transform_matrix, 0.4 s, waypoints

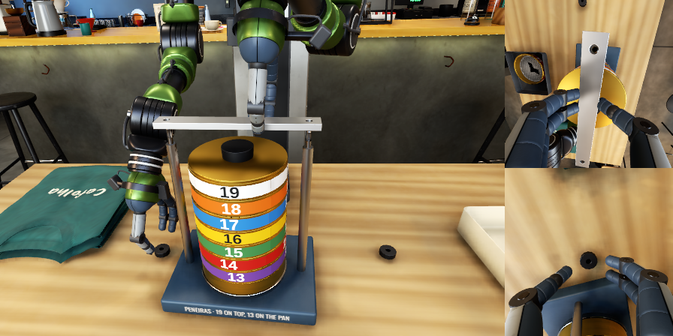R 538 -183 52, -4 2 -100, -98 18 4, 48, tips 0 -33 146, 12 32 147, -12 32 146. L 580 32 320, -10 -5 -99, 99 0 -10, 21, tips 0 19 144, 12 -19 146, -12 -19 146. Base. Camera 1022 82 485, -87 -12 -48, -12 99 -3
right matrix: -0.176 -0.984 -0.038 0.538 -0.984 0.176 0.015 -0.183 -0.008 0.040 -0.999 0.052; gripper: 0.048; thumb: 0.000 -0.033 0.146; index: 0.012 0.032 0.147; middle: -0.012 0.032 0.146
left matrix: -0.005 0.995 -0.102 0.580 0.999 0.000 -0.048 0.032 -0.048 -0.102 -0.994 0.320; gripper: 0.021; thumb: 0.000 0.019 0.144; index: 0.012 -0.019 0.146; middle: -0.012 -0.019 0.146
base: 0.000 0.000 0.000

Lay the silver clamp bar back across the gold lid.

right matrix: -0.176 -0.984 -0.038 0.538 -0.984 0.176 0.015 -0.182 -0.008 0.040 -0.999 0.052; middle: -0.012 0.031 0.147
left matrix: -0.005 0.995 -0.102 0.580 0.999 0.000 -0.050 0.032 -0.050 -0.102 -0.994 0.310; gripper: 0.006; thumb: 0.000 -0.011 0.129; index: 0.012 0.009 0.132; middle: -0.012 0.010 0.132
